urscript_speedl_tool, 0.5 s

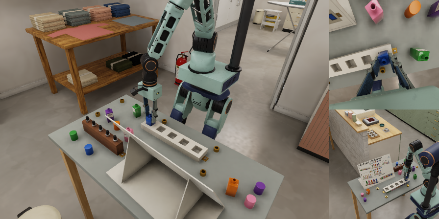R -55 633 824, 0 100 0, -77 0 64, 32. Base. Camera 701, 1 58 81, 100 -2 0

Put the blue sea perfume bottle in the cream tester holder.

speedl(in_tool([-0.001, 0.002, 0.000, 0.00, 0.00, 0.00]), a=5)
rq_move(148)
set_base([0.000, 0.000, 0.000])
